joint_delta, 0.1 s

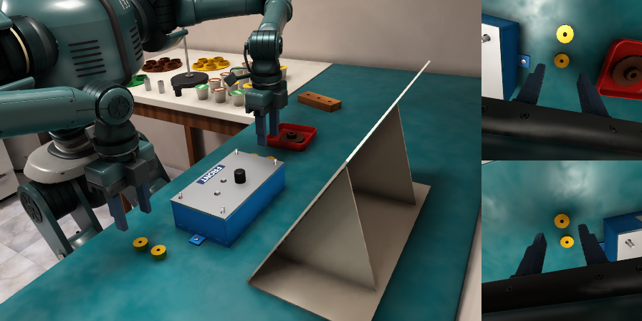R joints 96 54 -108 133 -96 78 -101, 318 -186 77, -2 0 -100, 0 100 0, 46. L joints 91 52 -102 121 -95 80 -111, 378 189 76, 0 0 -100, 1 100 0, 46. Torso joints 410. Base. Camera 806 -548 487, -50 72 -49, 84 54 -7

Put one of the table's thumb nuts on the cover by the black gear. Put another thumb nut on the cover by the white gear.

R493499496498490495501500 L494498497497493495501500 B500500500
